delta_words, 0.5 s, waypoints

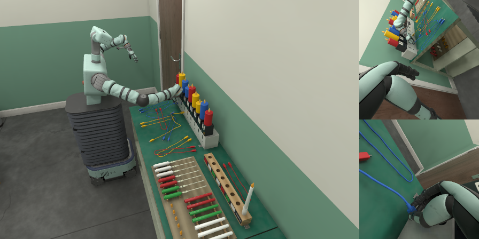R -32 1029 1602, 19 98 7, -36 0 93, 5, tips 14 30 104, 20 48 105, 6 48 105. L -432 837 2043, 15 98 13, -68 0 73, 81, tips 13 10 103, 18 -89 104, 3 -90 105. Base. Camera 1076, 0 60 80, 100 0 0

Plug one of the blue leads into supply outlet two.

R right 11 down 1 away 1 tipaway 2 ccw 5 tipright 5 close 5t505540474i495477488m497480487 L right 0 tipaway 0
